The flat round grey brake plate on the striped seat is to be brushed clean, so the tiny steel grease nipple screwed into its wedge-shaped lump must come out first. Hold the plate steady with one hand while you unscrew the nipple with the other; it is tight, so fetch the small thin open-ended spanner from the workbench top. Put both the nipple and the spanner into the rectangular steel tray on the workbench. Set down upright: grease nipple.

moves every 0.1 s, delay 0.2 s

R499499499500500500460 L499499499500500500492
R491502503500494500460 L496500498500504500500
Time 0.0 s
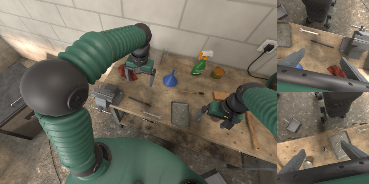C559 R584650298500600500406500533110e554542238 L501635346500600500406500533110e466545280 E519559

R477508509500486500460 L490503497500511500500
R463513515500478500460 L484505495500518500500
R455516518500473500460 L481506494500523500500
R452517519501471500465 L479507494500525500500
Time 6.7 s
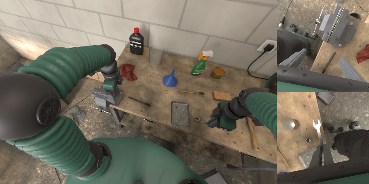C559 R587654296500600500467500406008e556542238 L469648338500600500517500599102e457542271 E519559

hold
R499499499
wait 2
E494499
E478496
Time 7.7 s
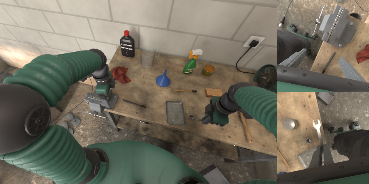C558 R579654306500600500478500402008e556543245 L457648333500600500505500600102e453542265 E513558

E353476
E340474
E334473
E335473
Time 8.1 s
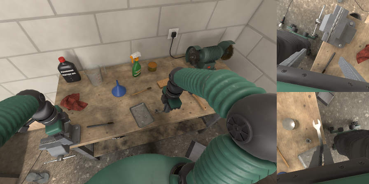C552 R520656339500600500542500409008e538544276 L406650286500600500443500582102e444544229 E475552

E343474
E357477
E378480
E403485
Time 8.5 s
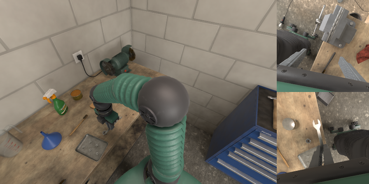C546 R454658330500600500587500451008e506546289 L393652221500600500406500534102e457546197 E440546

E433489
hold
hold
hold
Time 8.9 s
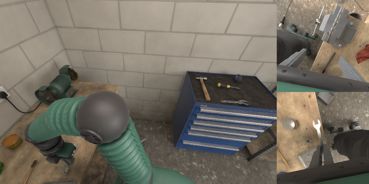C542 R419659303500600500599500490008e483547287 L406653179500600500400500493102e474547182 E416542

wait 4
E502500
E511500
E528501
E550501
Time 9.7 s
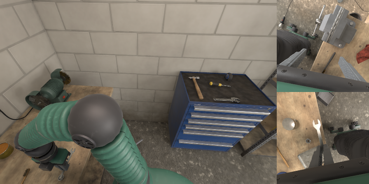C542 R417659300500600500600500493008e481548286 L408653176500600500400500490102e476547182 E414542

E573501
E595502
E615502
E634502
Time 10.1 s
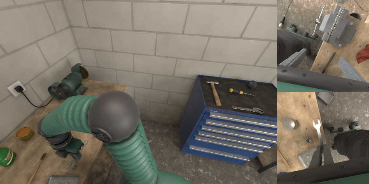C542 R431659314500600500597500475008e491547288 L399653193500600500400500508102e467547187 E425542

E650502
E663503
E672503
E679503
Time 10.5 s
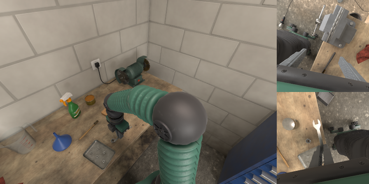C543 R484659338500600500569500428008e522547284 L394653251500600500419500559102e449547210 E456543

E683503
E683503
E680504
E673503
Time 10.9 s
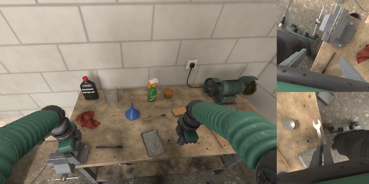C544 R562658318500600500499500400008e553547253 L438653319500600500484500599102e448546251 E500543

E663503
E650503
E635503
E617502
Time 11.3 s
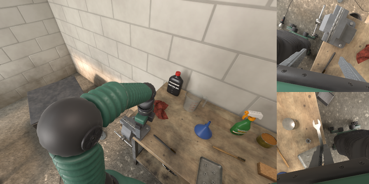C544 R605658250500600500430500429008e552547210 L516652337500600500557500582102e476546282 E545544

E596501
E574501
E550501
hold
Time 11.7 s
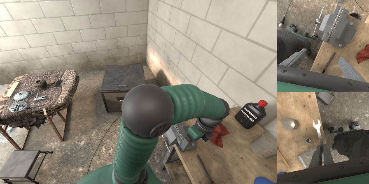C545 R599658192500600500403500476008e533547186 L568652313500600500591500541102e505546286 E576545

hold
hold
hold
hold
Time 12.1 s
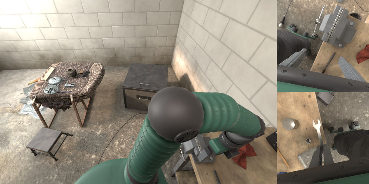C545 R591658176500600500400500493008e525547180 L581652300500600500597500524102e515546285 E586545

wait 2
R492498489500498500500 L494498516500501500500
R485498478500496500500 L488498533
R478498469500495500500 L483498545500502499500
R475498464500494500500 L481498549500503499500
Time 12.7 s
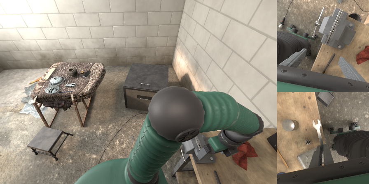C545 R588658173500600500400500491008e524546180 L580652305500600500597500523102e514546285 E586545

R474498462500493500500 L481497552500503500500
R475499462500493500500 L482498553
R475499462499493501500 L483498553501502500500
R476498463499493501500 L482498551501503500500
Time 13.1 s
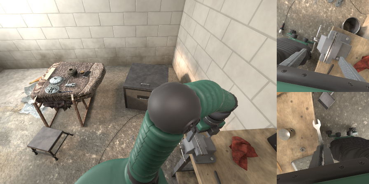C545 R579658158501600501402501482008e519546180 L573652325500600499598500520102e515546288 E586545

R478498467499494501500 L483498546
R481499472500495500500 L485498539501502500500
R488499483500497500500 L491498523
L496499508
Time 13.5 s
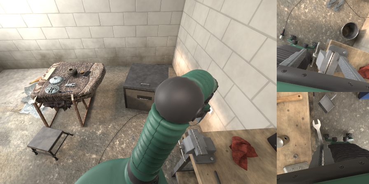C545 R570657143500600501404500473008e516545179 L567651345500600499599500517102e519548294 E586545

hold
hold
hold
L499498500 E500508
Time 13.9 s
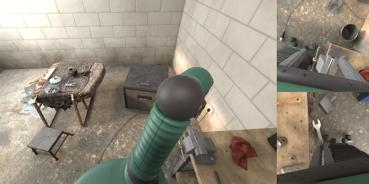C545 R568658141500600500404500471008e516545178 L565651349500600500599500516102e520548296 E586545

E500531
E500560
E500580
E500579
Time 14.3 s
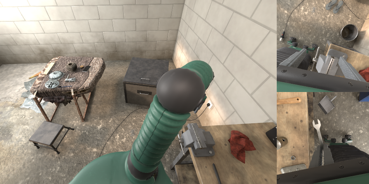C549 R568656141500600501404500471008e516544179 L565650350500600500599500516102e520547297 E586549

E500557
hold
hold
hold
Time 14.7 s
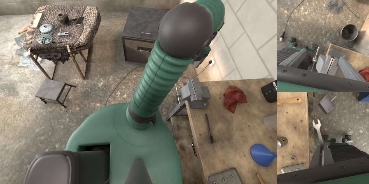C567 R568652146500600501404500471008e516539184 L565645355500600500599500516102e520542301 E586567

hold
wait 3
B498494505
B496482516
B493467528
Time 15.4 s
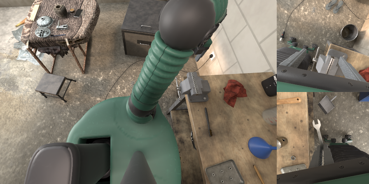C568 R568651146500600501404500471008e516539184 L565645355500600500599500516102e520542302 E586568

B490455537
B488447544
B488444547
B488446546
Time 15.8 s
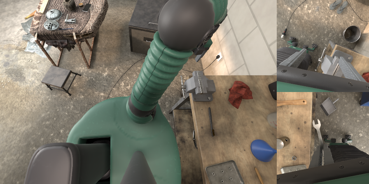C569 R568650144500600500404500471008e516539179 L565646352500600499599500516102e519542296 E586568

B490453541
B492464533
B495477522
B497491510
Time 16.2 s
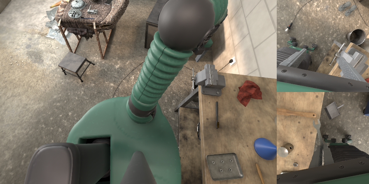C568 R568652147500600501404500471008e517539186 L566644356501600501599499516102e520542304 E586568

B493498506
B482498513
B470494523
R493498496500500499500 L493495496 B459490531
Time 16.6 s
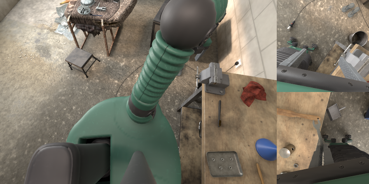C568 R568652148500600501404500471008e514539188 L565645357500600501599500516102e519542305 E586568

R493499493 B450487538
B443486544
B440486547
B439486548
